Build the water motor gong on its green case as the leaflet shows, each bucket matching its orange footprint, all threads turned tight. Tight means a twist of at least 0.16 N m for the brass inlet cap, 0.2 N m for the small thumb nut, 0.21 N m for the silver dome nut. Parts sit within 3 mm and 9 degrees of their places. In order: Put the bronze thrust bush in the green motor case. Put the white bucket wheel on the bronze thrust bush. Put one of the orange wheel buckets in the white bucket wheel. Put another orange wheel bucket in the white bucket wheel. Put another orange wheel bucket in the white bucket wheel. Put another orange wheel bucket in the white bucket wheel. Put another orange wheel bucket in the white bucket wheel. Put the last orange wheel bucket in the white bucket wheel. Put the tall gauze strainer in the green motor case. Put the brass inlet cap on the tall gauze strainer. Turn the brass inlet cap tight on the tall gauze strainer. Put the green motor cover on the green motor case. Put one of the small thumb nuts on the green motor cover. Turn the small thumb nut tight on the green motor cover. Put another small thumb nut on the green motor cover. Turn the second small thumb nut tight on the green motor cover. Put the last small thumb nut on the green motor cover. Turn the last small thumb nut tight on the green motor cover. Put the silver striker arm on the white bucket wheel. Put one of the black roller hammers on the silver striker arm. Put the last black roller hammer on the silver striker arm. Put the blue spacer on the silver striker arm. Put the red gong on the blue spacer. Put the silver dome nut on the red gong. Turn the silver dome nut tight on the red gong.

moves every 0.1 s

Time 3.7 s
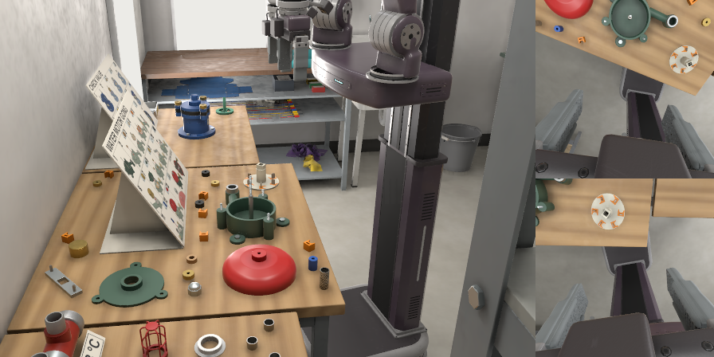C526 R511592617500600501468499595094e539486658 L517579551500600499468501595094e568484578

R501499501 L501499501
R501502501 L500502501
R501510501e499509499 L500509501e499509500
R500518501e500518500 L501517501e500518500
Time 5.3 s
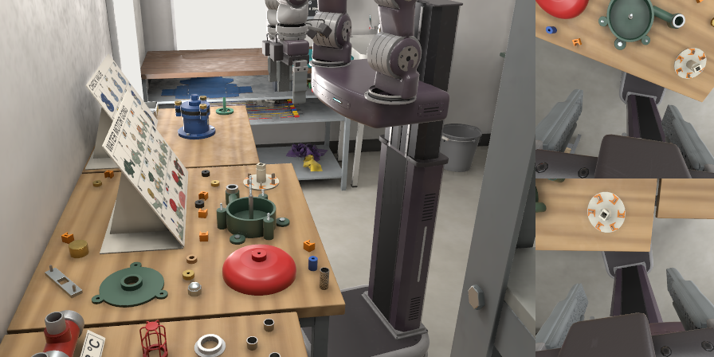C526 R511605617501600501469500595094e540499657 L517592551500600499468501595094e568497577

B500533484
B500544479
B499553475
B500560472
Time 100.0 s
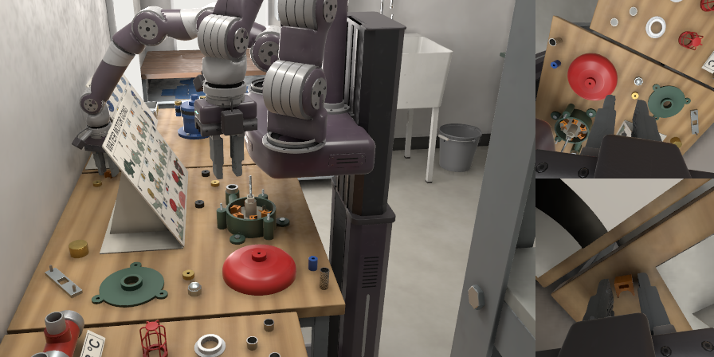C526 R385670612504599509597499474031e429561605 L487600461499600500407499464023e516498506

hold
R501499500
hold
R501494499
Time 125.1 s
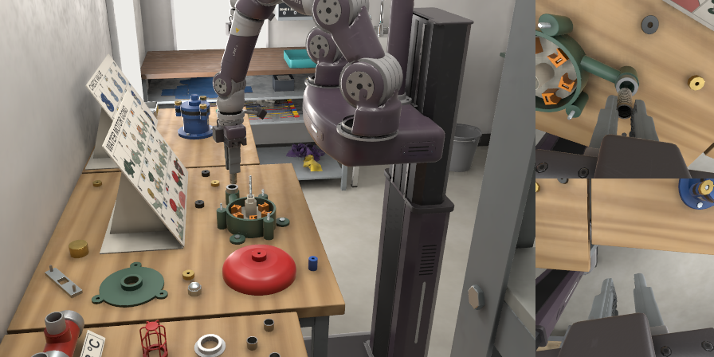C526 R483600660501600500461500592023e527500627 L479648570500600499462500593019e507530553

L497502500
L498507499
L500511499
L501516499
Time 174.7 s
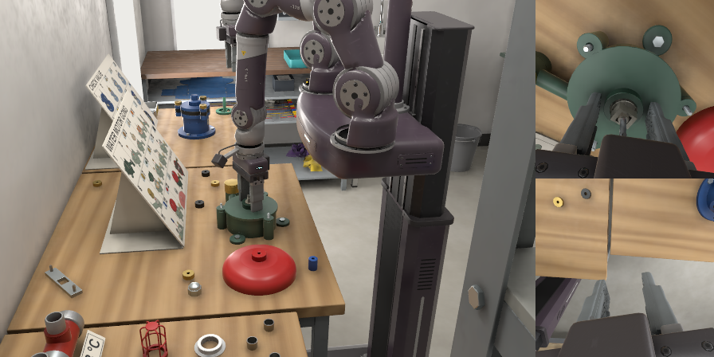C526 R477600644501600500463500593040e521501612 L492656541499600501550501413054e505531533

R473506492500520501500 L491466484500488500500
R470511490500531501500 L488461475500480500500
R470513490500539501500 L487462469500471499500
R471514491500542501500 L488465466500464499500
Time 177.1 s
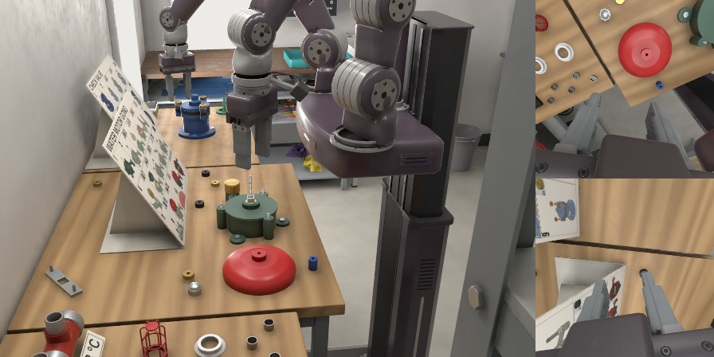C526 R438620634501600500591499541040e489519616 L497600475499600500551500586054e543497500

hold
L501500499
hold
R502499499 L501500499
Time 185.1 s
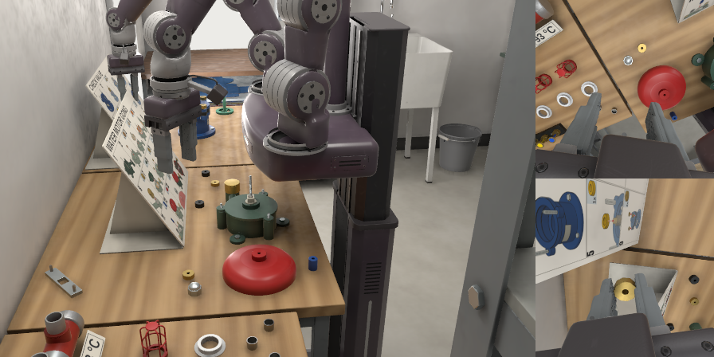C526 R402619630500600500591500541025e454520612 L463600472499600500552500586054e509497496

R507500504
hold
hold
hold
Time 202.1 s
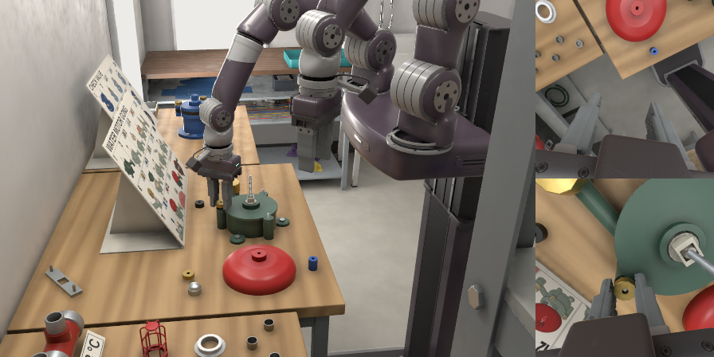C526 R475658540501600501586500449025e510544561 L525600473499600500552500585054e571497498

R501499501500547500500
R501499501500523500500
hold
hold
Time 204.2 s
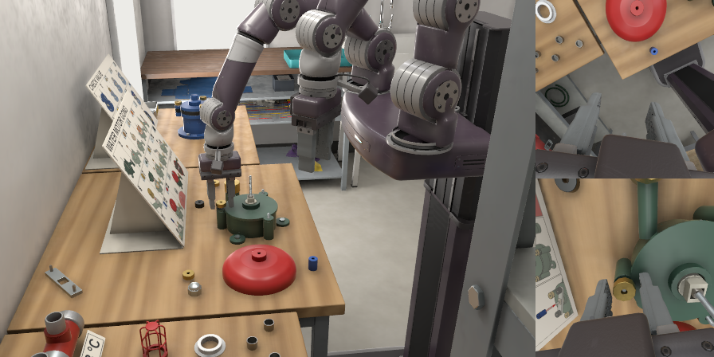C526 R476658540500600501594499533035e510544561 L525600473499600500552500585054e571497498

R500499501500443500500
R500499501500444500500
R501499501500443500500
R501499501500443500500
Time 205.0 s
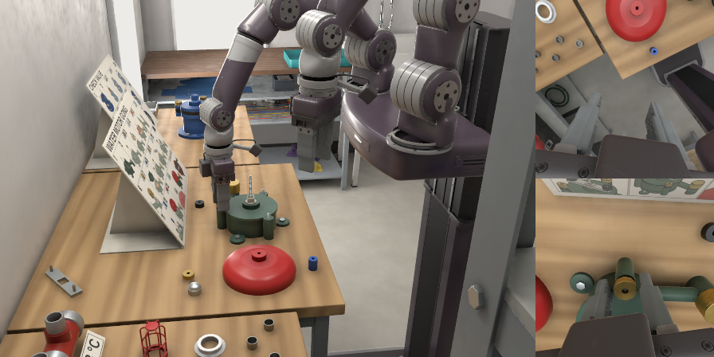C526 R475658540501600500456500590035e510544561 L525600473499600500552500585054e571497498

R501499501500443500500
R501499501500443500500
R501499501500443500500
R501499501500443501500
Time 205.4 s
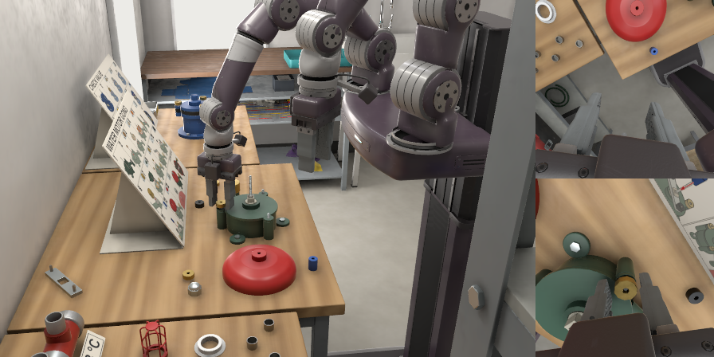C526 R475658540501600500404501527035e510544561 L525600473499600500552500585054e571497498

R500500501500443501500
R501500501500443500500
R501499501500443500500
R500499501500444501500
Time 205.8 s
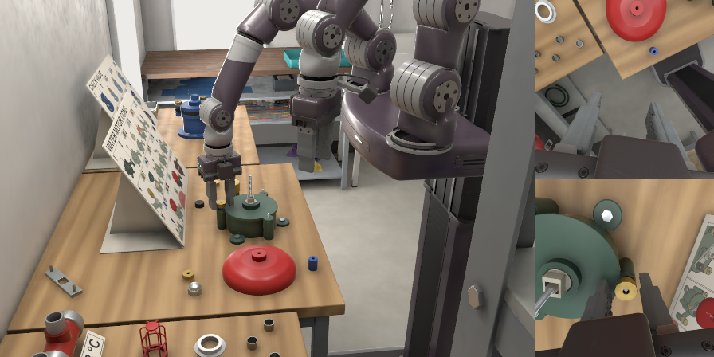C526 R475658540501600500416501445035e510544561 L525600473499600500552500585054e571497498

R501499501500443501500
R501499500500443500500
R501499500500443500500
R501499501500455500500
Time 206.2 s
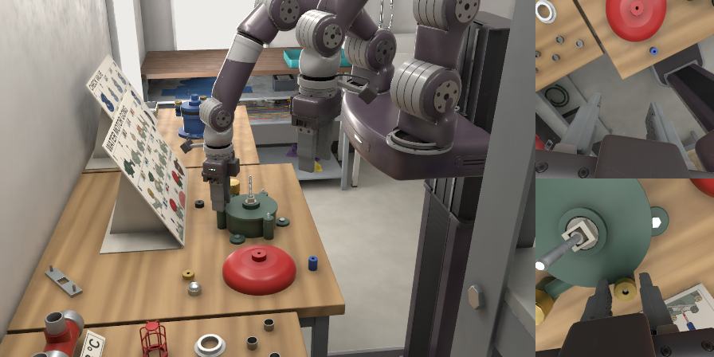C526 R475658540501600500483501401035e510544561 L525600473499600500552500585054e571497498

R501499501500478500500
hold
hold
R501499501500500501465
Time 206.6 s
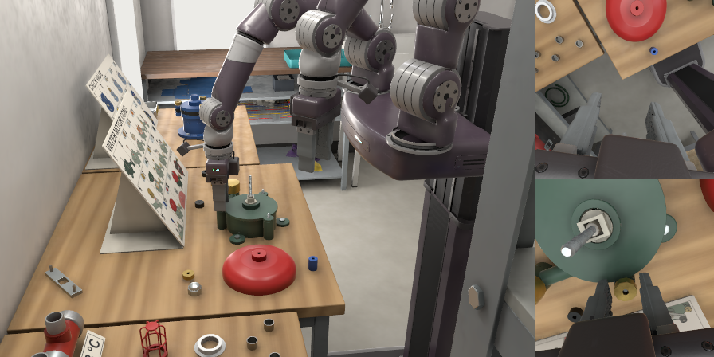C526 R475658540501600501494501400035e510544561 L525600473499600500552500585054e571497498

hold
hold
hold
R501499501500502500500
R501499501500509500500
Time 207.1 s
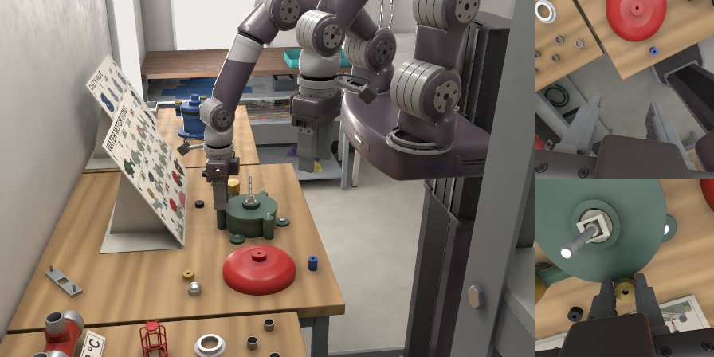C526 R475658540500600501493501400025e510544561 L525600473499600500552500585054e571497498

R501499501500519500500
R501499501500536500500
R501499501500552500500
R501499501499558500500
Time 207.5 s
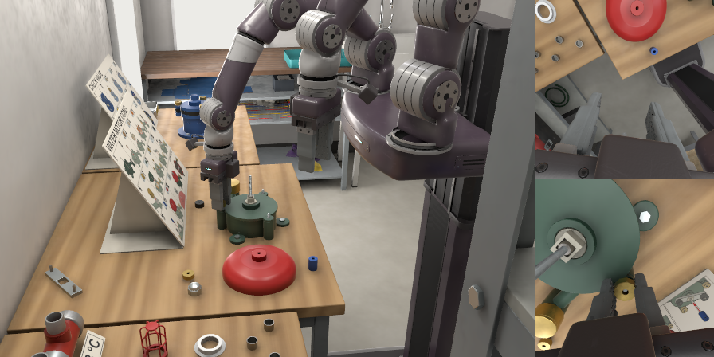C526 R475658540500600501446501416025e510544561 L525600473499600500552500585054e571497498

R501499501499560500500
R501499502500560500500
R501499502500560500500
R501499502499560500500
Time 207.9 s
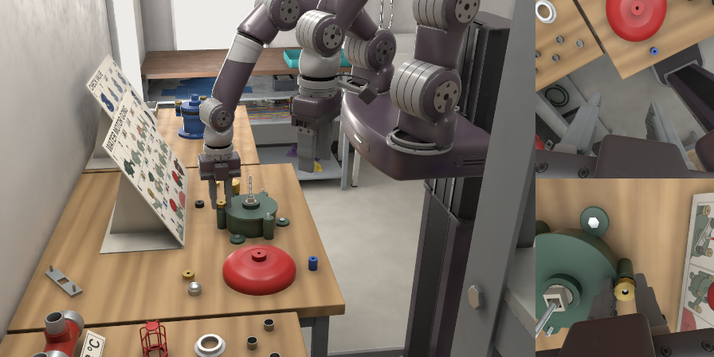C526 R475658540501600501401501488025e510544561 L525600473499600500552500585054e571497498

R501499502499561500500
R502499502500560500500
R502500502500559500500
R502500502500560500500
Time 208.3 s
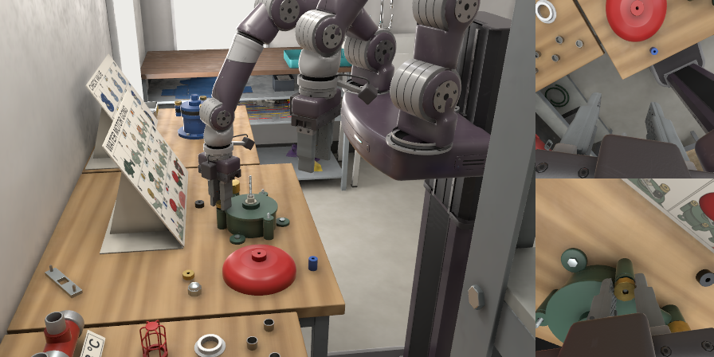C526 R475658540500600501429500570025e510544561 L525600473499600500552500585054e571497498

R502500502500560500500
R502500501500560500500
R502500501499559500500
R502500501499560500500
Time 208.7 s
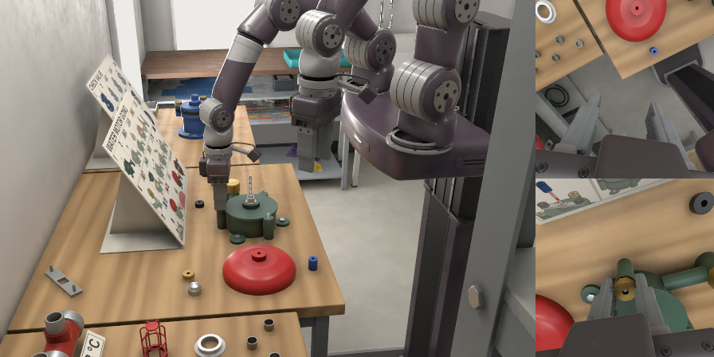C526 R475658540500600501510499600025e510544561 L525600473499600500552500585054e571497498

R502500501499560500500
R502500501499559500500
R502500501499560500500
R502500501499560500500
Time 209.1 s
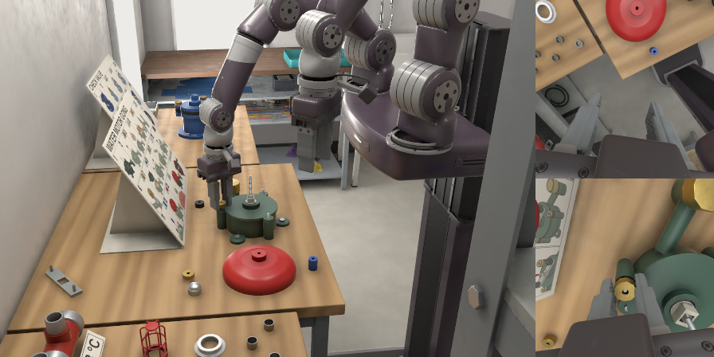C526 R475658540500600501584499555025e510544561 L525600473499600500552500585054e571497498

R502500501499559500500
R502500501499560500500
R502500501499560500500
R501500501500560500500
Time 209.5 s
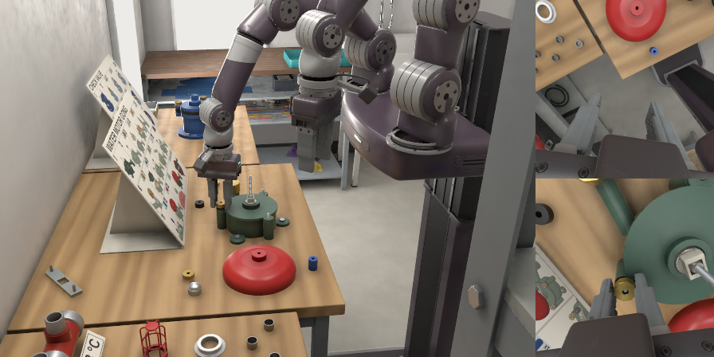C526 R475658540501600501595499470025e510544561 L525600473499600500552500585054e571497498

R501500501500556500500
R501500501500535500500
R501500501500513500500
hold
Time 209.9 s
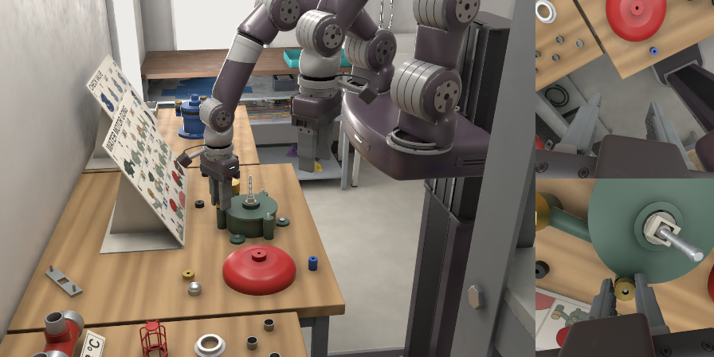C526 R475658540501600501566500425025e510544561 L525600473499600500552500585054e571497498

hold
R501500501500499500510
hold
hold
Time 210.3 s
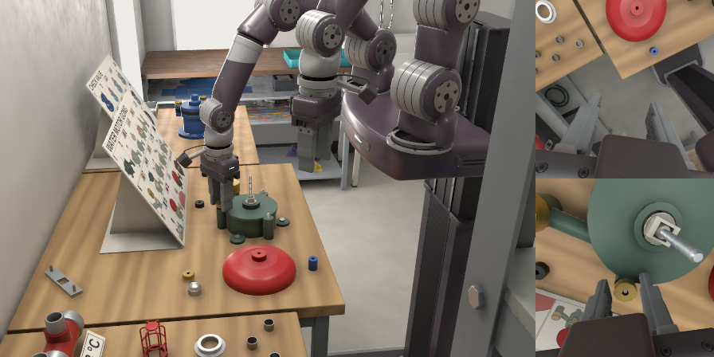C526 R475659540501600501566500425035e510545561 L525600473499600500552500585054e571497498

hold
R501498500500496500500
R501498500500477500500
R501499501500456500500
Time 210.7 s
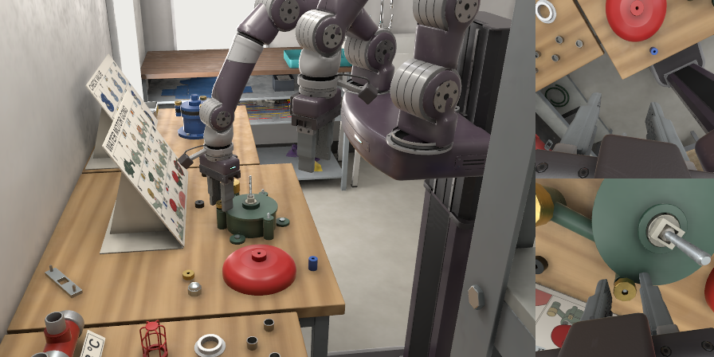C526 R475658540501600501576500436035e510545561 L525600473499600500552500585054e571497498

R501500501500446500500
R501499501499443500500
R500499501499442500500
R500499501500444501500
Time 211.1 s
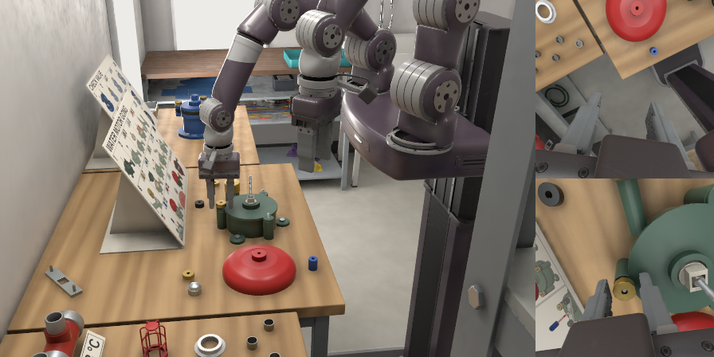C526 R475658540501600500599499513035e510544561 L525600473499600500552500585054e571497498

R501499501500443501500
R501499501500443500500
R501499501500444500500
R501499501500444500500
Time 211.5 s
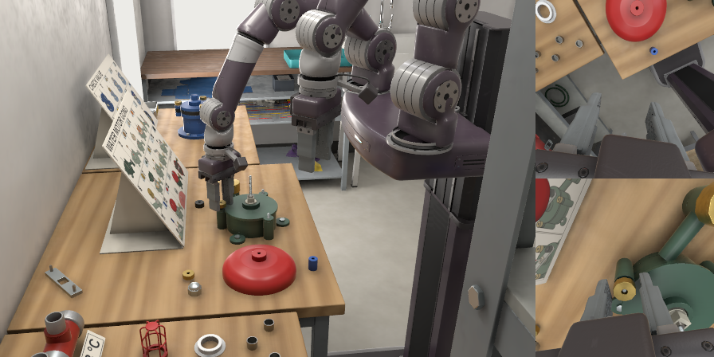C526 R475658540500600500557500582035e510544561 L525600473499600500552500585054e571497498

R501500501500443500500
R501500500500444500500
R501499500500444500500
R501499501500443500500
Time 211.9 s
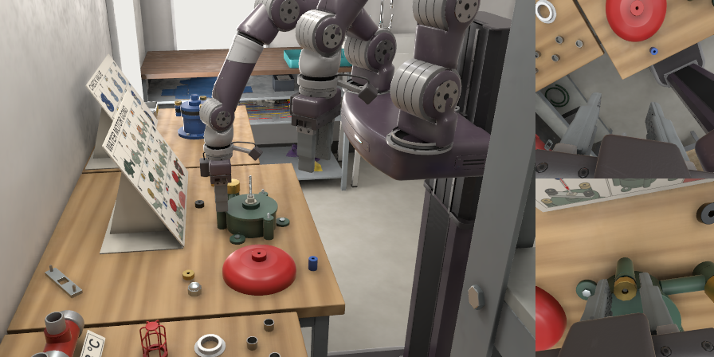C526 R475658540501600500475500597035e510545561 L525600473499600500552500585054e571497498

R501499501500444501500
R501499501500444501500
R501499501500443500500
R500499501500443500500
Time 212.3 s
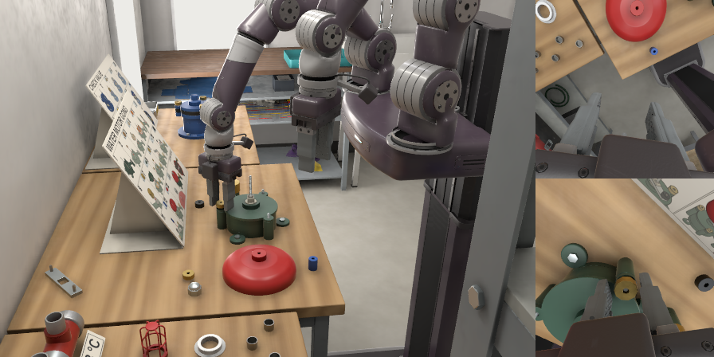C526 R476658540501600500412501547035e510544561 L525600473499600500552500585054e571497498

R500499501500443501500
R501499501500443501500
R501499501500443500500
R501499501500443500500
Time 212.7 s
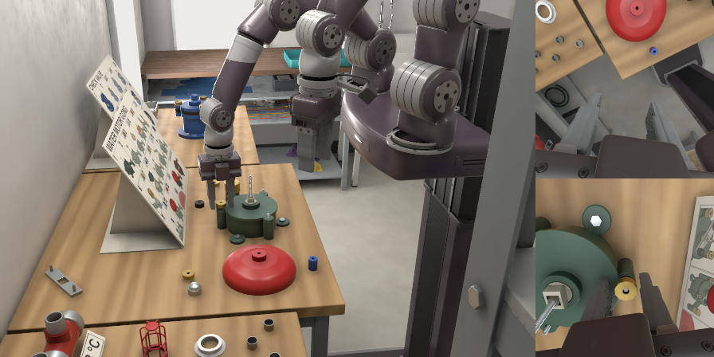C526 R475658540501600500407501464035e510544561 L525600473499600500552500585054e571497498

R501500501500444501500
R501500501500444501500
R501499500500443500500
R501499500500447500500
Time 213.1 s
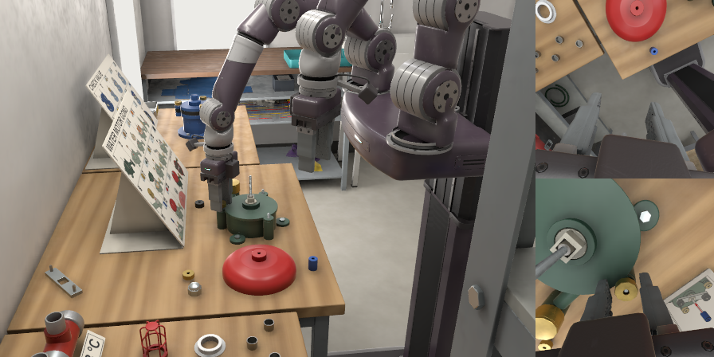C526 R475658540501600500464501407035e510545561 L525600473499600500552500585054e571497498

R501499501500466501500
R501499501500488501500
hold
R501499501500500500500
hold
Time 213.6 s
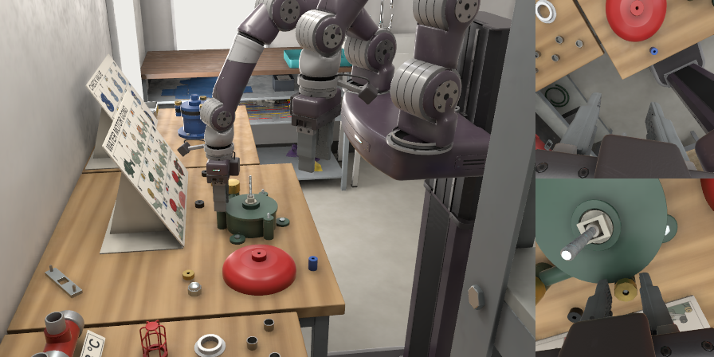C526 R476658540500600501494501400035e510544561 L525600473499600500552500585054e571497498

R500499501500500500465
hold
hold
hold
R501499501500502500500
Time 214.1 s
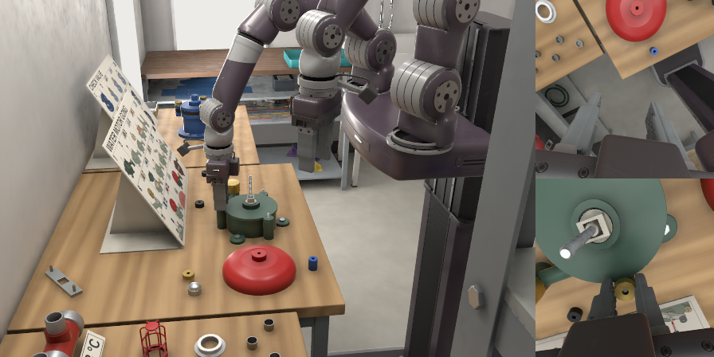C526 R475658540500600501494501400025e510545561 L525600473499600500552500585054e571497498

R501499501500509500500
R501499501500519500500
R501499501500537500500
R501499501500552500500
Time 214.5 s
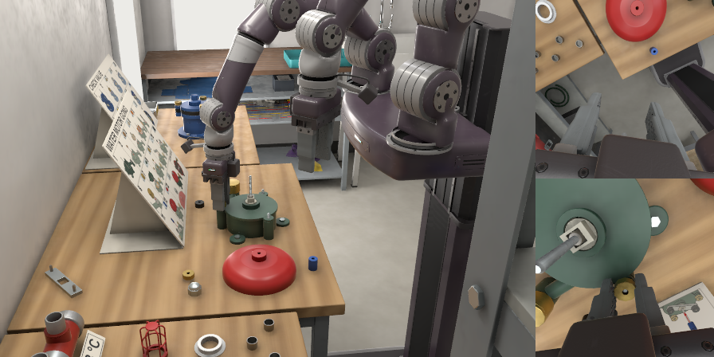C526 R475658540500600501464501407025e510545561 L525600473499600500552500585054e571497498

R501499501500557500500
R501499501499560500500
R501499501499560500500
R501499501499560500500
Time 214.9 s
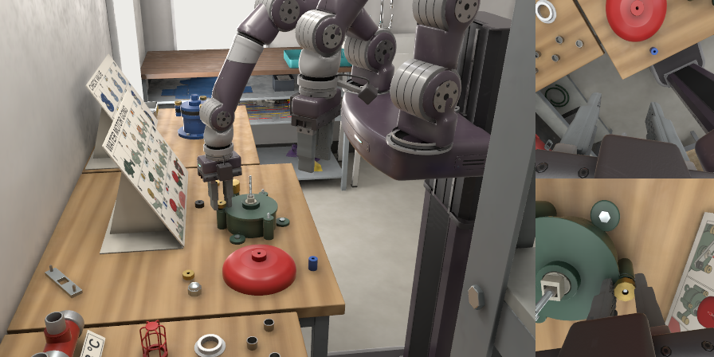C526 R475658540500600501405501468025e510545561 L525600473499600500552500585054e571497498

R501499502500559500500
R501499502500559500500
R501499502500560500500
R502499501500560500500
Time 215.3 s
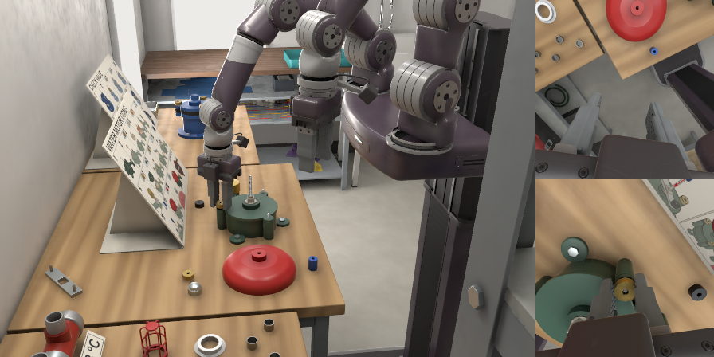C526 R475658540501600501415500553025e510545561 L525600473499600500552500585054e571497498

R502500501499560500500
R502500501499559500500
R502500501500559500500
R502500501500559500500
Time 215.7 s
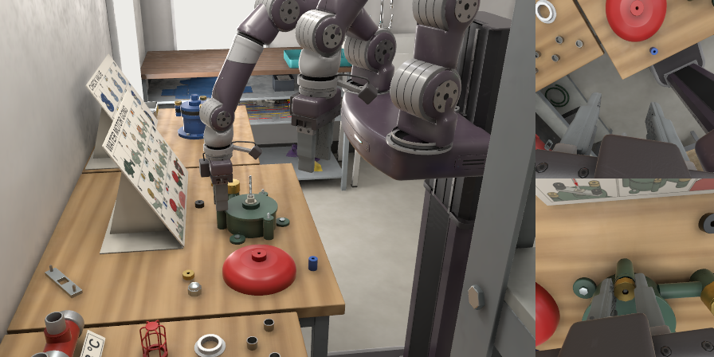C526 R475658540500600501487499599025e510545561 L525600473499600500552500585054e571497498

R502500501499560500500
R502500501499561500500
R502500501499560500500
R502500501499559500500
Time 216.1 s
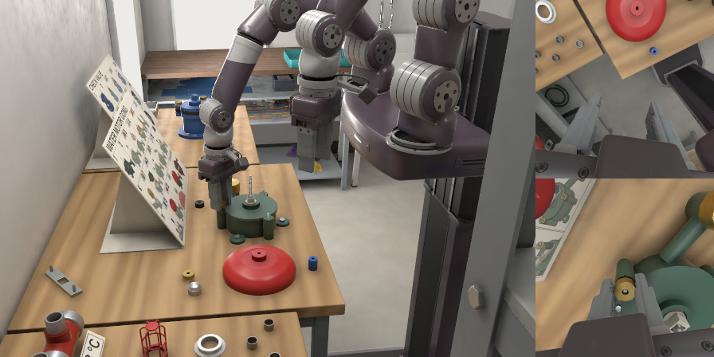C526 R475659540500600501569499572025e510545561 L525600473499600500552500585054e571497498

R502500501499560500500
R502500501499560500500
R502500501499560500500
R501500501499560500500
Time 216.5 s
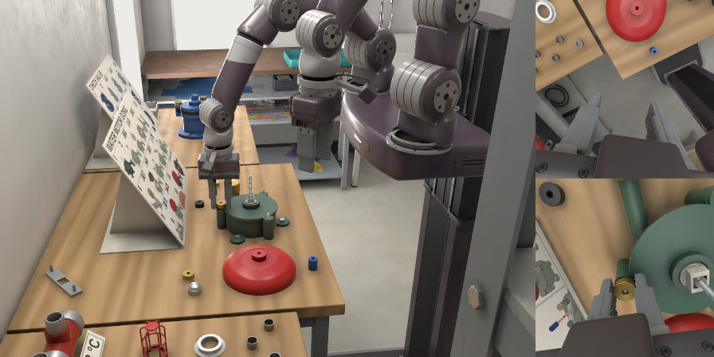C526 R475659540501600501600499492025e510545561 L525600473499600500552500585054e571497498

R501500501500560500500
R501500501500556500500
R501500501500535500500
R501500501500513500500
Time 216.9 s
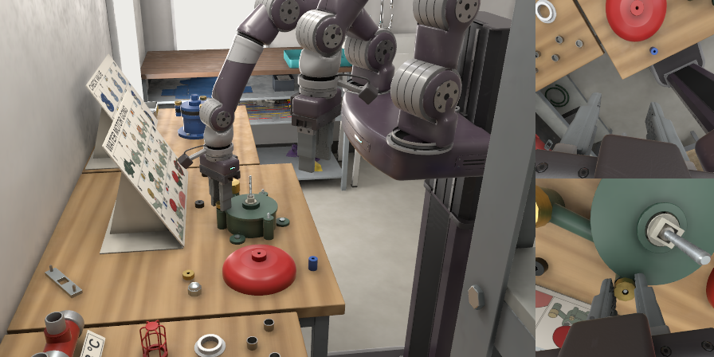C526 R475659540501600501568500426025e510545561 L525600473499600500552500585054e571497498

hold
hold
R501500501500499500510
hold
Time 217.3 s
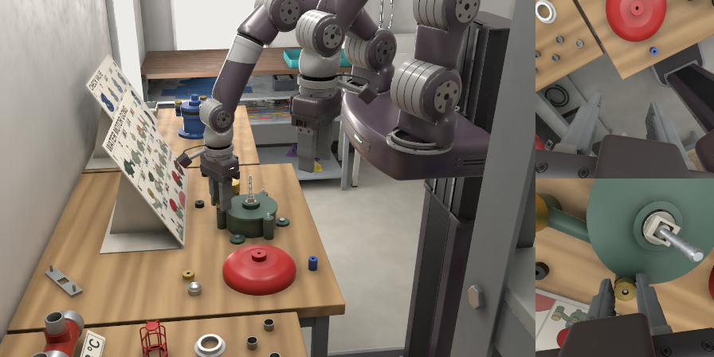C526 R475659540501600501566500425035e510545561 L525600473499600500552500585054e571497498

hold
hold
R501498500500496500500
R501499501500476500500
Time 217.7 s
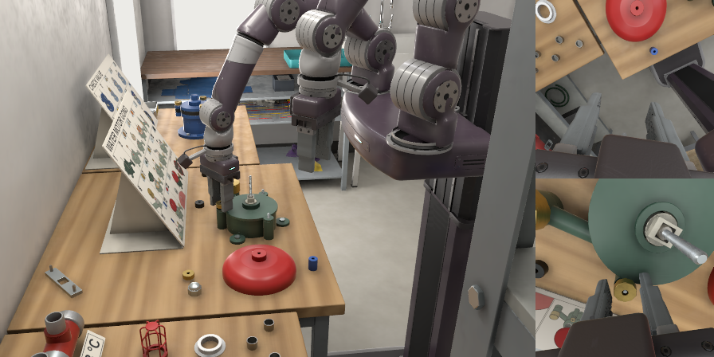C526 R475659540501600501571500430035e510545561 L525600473499600500552500585054e571497498

R501499501500455500500
R501499501500445500500
R501499500499443500500
R501499501499442500500
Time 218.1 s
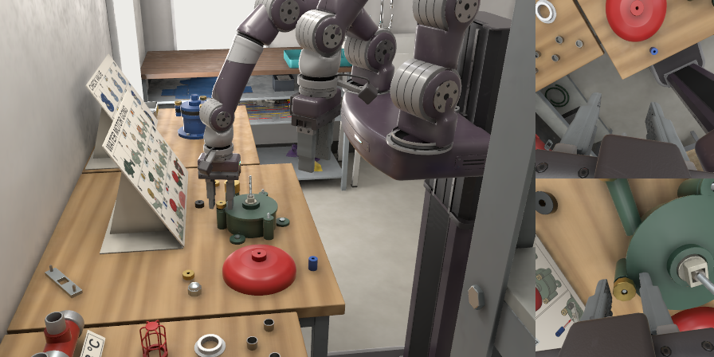C526 R476659540501600500600499503035e510545561 L525600473499600500552500585054e571497498

R501499501500442500500
R500499501500443501500
R500499501500443501500
R501499501500443500500
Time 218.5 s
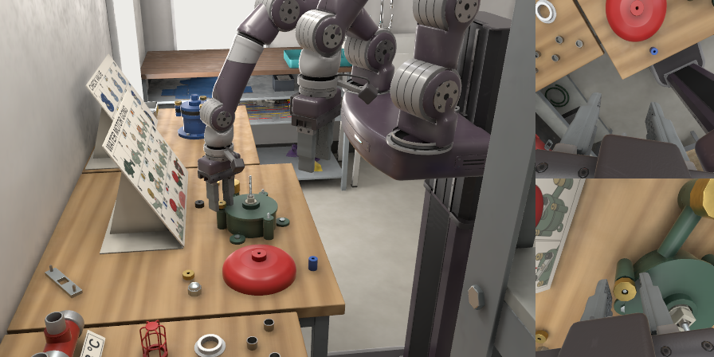C526 R475659540500600500563500577035e510545561 L525600473499600500552500585054e571497498

R501500501500442500500
R501500501500442500500
R501499501500443500500
R501499500500443500500
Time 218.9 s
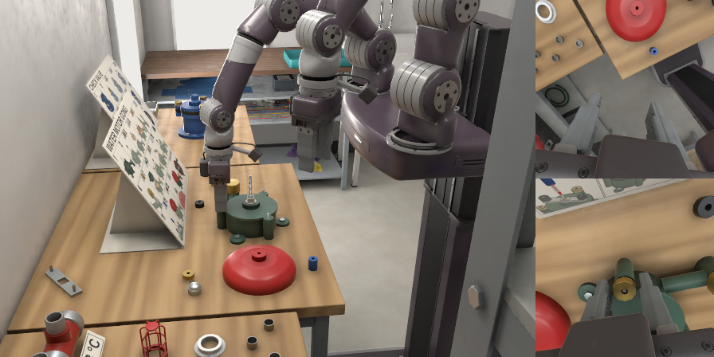C526 R475659540501600500483500598035e510545561 L525600473499600500552500585054e571497498

R501499501500443500500
R501499501500442500500
R501499501500442501500
R501499501500443501500
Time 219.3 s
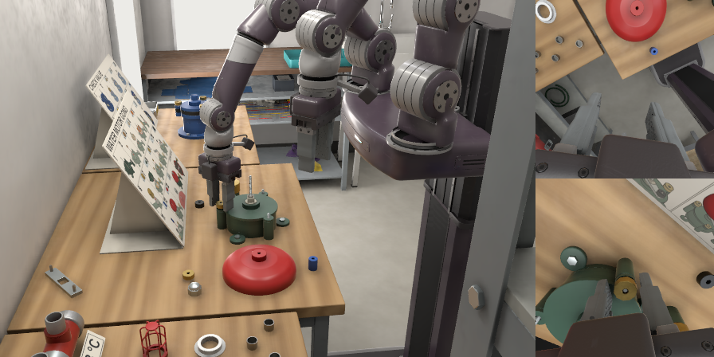C526 R475659540501600500414500551035e510545561 L525600473499600500552500585054e571497498

R501499501500443500500
R501499501500442500500
R500500501500442501500
R500499501500442501500
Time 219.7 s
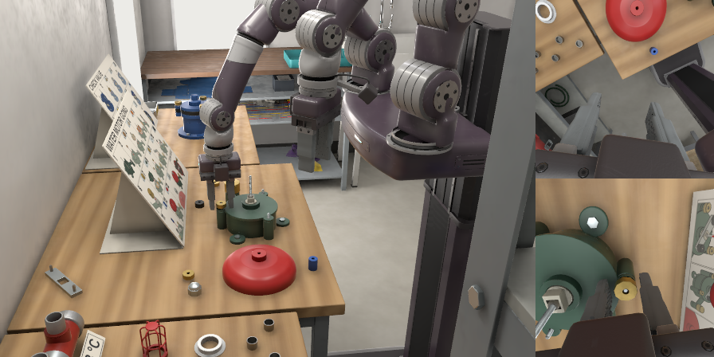C526 R475659540501600500405501469035e510545561 L525600473499600500552500585054e571497498

R501499500500446500500
R501499500500467500500
R501499501500487501500
R501499501
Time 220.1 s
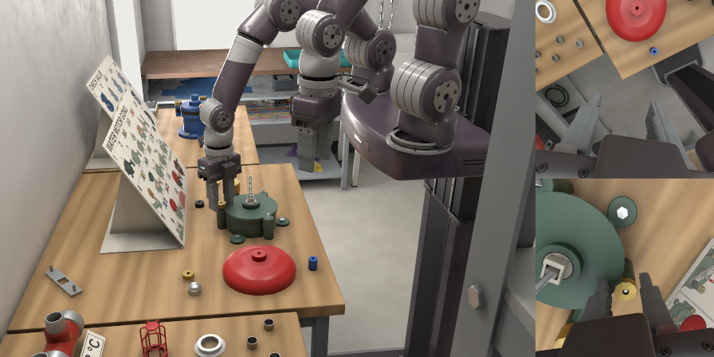C526 R475659540500600500426500433035e510545561 L525600473499600500552500585054e571497498

hold
R501500501500501500465
hold
hold
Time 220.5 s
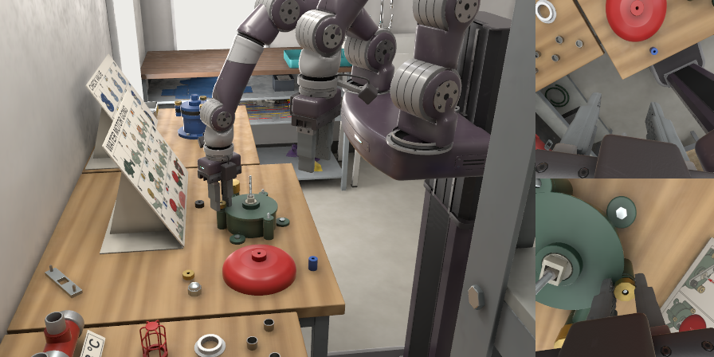C526 R475659540500600500425500434025e510545561 L525600473499600500552500585054e571497498

hold
R501499501500501499500
R501499501500509499500
R501499501500519500500
R501499501500535500500
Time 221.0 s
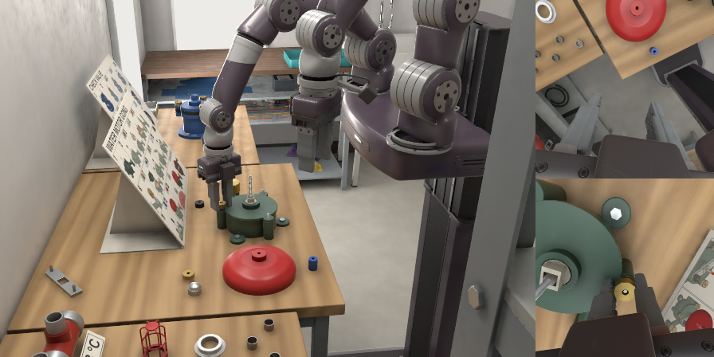C526 R475659540501600500417501444025e510545561 L525600473499600500552500585054e571497498

R501499501500549500500
R501499501500554500500
R501499501500556500500
R501499501500557499500
